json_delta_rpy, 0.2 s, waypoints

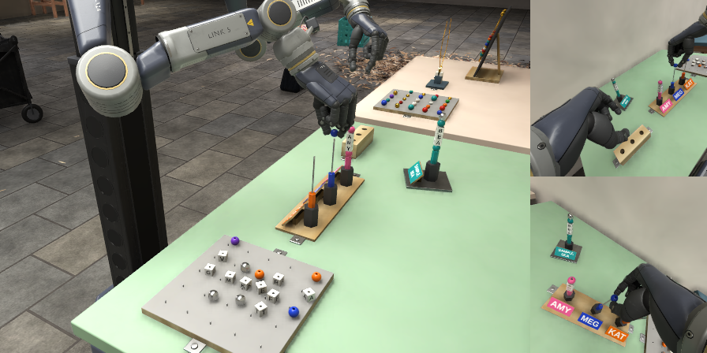R 522 -23 160, 0 14 -99, 100 2 0, 5, tips 15 31 124, 16 59 126, 6 43 73, -10 40 64, -21 39 58. L 451 302 205, 1 -41 -91, -93 33 -15, 18, tips 15 -23 124, 15 -71 126, 6 -43 74, -10 -40 66, -21 -39 59. Base. Camera 824 -792 487, -45 76 -47, 86 51 0

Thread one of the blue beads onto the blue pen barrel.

{"right": {"position": {"x": -0.1, "y": 1.8, "z": -5.0}, "rotation": {"roll": 0.1, "pitch": 0.0, "yaw": 0.0}, "grip": 0.03, "thumb": {"thumb_x": 0.1, "thumb_y": 1.4, "thumb_z": -0.3}, "index": {"index_x": 0.2, "index_y": -1.4, "index_z": -0.9}, "middle": {"middle_x": -0.1, "middle_y": -0.1, "middle_z": -0.2}, "ring": {"ring_x": 0.0, "ring_y": 0.1, "ring_z": -0.2}, "little": {"little_x": 0.3, "little_y": 0.0, "little_z": 0.0}}, "left": {"position": {"x": 0.1, "y": 0.0, "z": 0.0}, "thumb": {"thumb_x": -0.1, "thumb_y": 0.4, "thumb_z": 0.0}, "index": {"index_x": -0.4, "index_y": 0.6, "index_z": -0.8}, "middle": {"middle_x": -0.1, "middle_y": -0.1, "middle_z": 0.2}, "ring": {"ring_x": -0.1, "ring_y": 0.1, "ring_z": -0.2}, "little": {"little_x": 0.2, "little_y": 0.0, "little_z": 0.1}}, "base": {"forward": 0.1, "left": 0.0, "turn_left": 0.0}}
